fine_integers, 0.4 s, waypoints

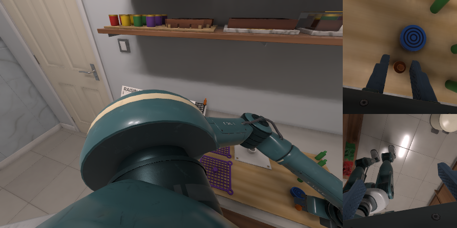R 284 -304 478, 0 0 -100, 0 -100 0, 110. L 548 143 55, 26 42 -87, 85 -53 0, 32. Base. Head 77 38. Camera 49 84 589, 18 77 -62, 97 -22 0
28437,-30442,47778,-31415,21,-6,11000,54759,14288,5484,-24696,-13647,-6489,3191,0,0,0,13456,6637

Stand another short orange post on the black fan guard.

28433,-30448,47777,-31413,19,-5,11000,54787,14284,2991,-24735,-13634,-6509,3191,15,-11,-1,13443,6636
